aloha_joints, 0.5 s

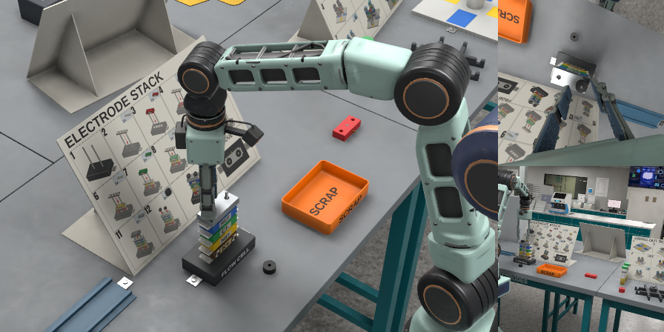R joints 12 14 26 94 -6 74 161, 481 79 177, 0 0 -100, -57 82 0, 44. Torso joints 255. Base. Camera -180 880 1182, 43 -61 -67, -81 -59 1
[0.201, 0.242, 0.452, 1.637, -0.113, 1.289, 2.808, 0.32, 0.255, 0.000, 0.000, 0.000]

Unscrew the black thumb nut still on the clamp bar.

[0.197, 0.250, 0.448, 1.665, -0.117, 1.252, 2.813, 0.11, 0.255, 0.000, 0.000, 0.000]
